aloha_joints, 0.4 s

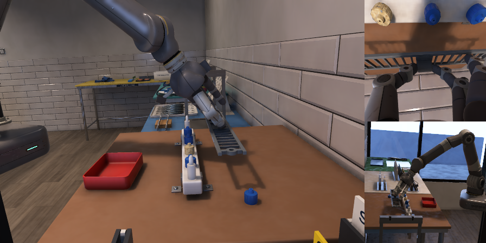R joints -54 21 -32 111 38 23 -125, 633 303 119, 49 30 -82, -35 93 13, 30, tips 0 -28 176, 30 97 175, 0 25 178, -30 100 174. Torso joints 706. Camera 799 -387 296, -35 90 -25, 93 35 -5
[-0.944, 0.372, -0.561, 1.942, 0.665, 0.394, -2.177, 0.20, 0.000, -0.028, 0.176, 0.030, 0.097, 0.175, 0.000, 0.025, 0.178, -0.030, 0.100, 0.174, 0.706]

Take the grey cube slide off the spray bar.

[-0.781, 0.468, -0.370, 1.935, 0.903, 0.266, -2.357, 0.10, 0.000, -0.009, 0.169, 0.030, 0.094, 0.176, 0.000, -0.005, 0.166, -0.030, 0.095, 0.177, 0.706]
